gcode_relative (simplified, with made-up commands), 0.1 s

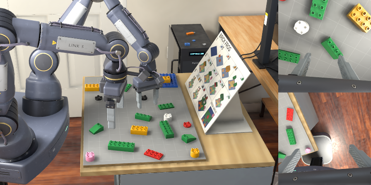R 422 -161 287, 0 0 -100, 0 -100 0, 110. L 452 276 75, 0 1 -100, -81 -59 0, 61. Base. Camera 689 -1326 1031, -15 86 -49, 99 17 1

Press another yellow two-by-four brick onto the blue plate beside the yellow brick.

T2 G91 G1 X-2.2 Y-25.3 Z-0.7 A-0.5 B0.0 C-6.3 S60.8
